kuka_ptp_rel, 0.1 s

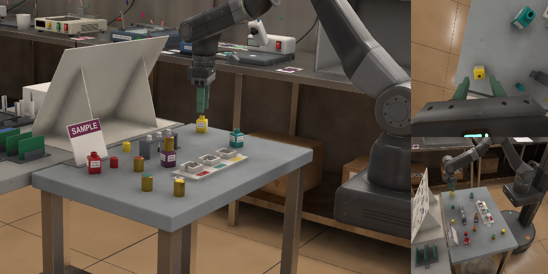R joints 3 51 63 0 66 -22, 671 -96 878, 0 0 -100, -32 95 0, 46. Torso joints 408. Base. Camera -338 1556 1330, 50 -82 -27, -85 -52 4

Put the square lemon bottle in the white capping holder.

PTP_REL {A1 0.01, A2 0.72, A3 0.41, A4 0.00, A5 -1.13, A6 -0.01}
